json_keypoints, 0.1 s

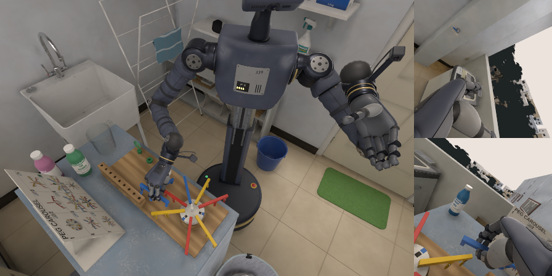R 517 -273 183, 34 -3 -94, 90 -29 34, 6, tips 14 37 124, 24 58 125, 5 59 125, -10 43 56, -22 42 51. L 515 246 657, 85 -52 4, -50 -80 33, 96, tips 15 12 123, 21 -106 124, 4 -106 125, -13 -107 122, -28 -104 102. Base. Camera 876 -25 1003, -64 -12 -76, -21 98 2
{"right": {"points": [476.0, -268.7, 295.2, 505.0, -269.0, 178.1, 528.7, -276.6, 187.0], "thumb": [14.4, 37.0, 123.9], "index": [23.7, 58.2, 125.2], "middle": [5.4, 58.6, 125.1], "ring": [-10.0, 43.4, 55.7], "little": [-21.9, 42.2, 50.7]}, "left": {"points": [412.9, 308.7, 652.2, 486.3, 200.1, 675.9, 544.3, 292.8, 637.1], "thumb": [15.0, 12.0, 123.1], "index": [21.1, -105.6, 124.2], "middle": [4.0, -106.2, 125.3], "ring": [-12.6, -106.9, 121.5], "little": [-28.2, -104.4, 102.2]}, "base": [0.0, 0.0, 0.000]}

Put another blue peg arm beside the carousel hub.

{"right": {"points": [484.8, -258.9, 295.9, 513.8, -260.1, 179.1, 532.6, -262.5, 185.5], "thumb": [17.2, 58.8, 114.7], "index": [21.6, 46.5, 120.8], "middle": [5.1, 47.7, 120.1], "ring": [-10.1, 43.7, 55.5], "little": [-21.6, 42.2, 50.6]}, "left": {"points": [413.0, 308.8, 652.1, 486.4, 200.2, 675.9, 544.4, 292.9, 637.1]}, "base": [0.1, -0.1, 0.000]}
